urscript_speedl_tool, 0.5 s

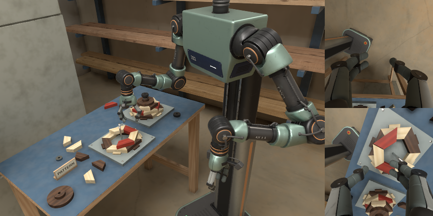R -209 713 1135, 0 100 -1, -99 0 11, 47, tips 0 -32 146, 12 32 147, -12 32 147. L 158 702 655, 0 100 0, -60 0 -80, 48, tips 0 33 146, 12 -32 147, -12 -32 147. Base. Camera 883, -3 50 87, 100 6 0

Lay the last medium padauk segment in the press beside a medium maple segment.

speedl(in_tool([0.000, -0.008, -0.004, -0.01, 0.00, 0.00]), a=5) # right
rq_move(158) # right
set_thumb([0.000, 0.000, 0.000]) # right
set_index([0.000, 0.000, 0.000]) # right
set_middle([0.000, 0.000, 0.000]) # right
speedl(in_tool([0.007, -0.004, -0.001, 0.00, -0.01, 0.00]), a=5) # left
rq_move(157) # left
set_thumb([0.000, 0.000, 0.000]) # left
set_index([0.000, 0.000, 0.000]) # left
set_middle([0.000, 0.000, 0.000]) # left
set_base([0.046, -0.052, -0.049])
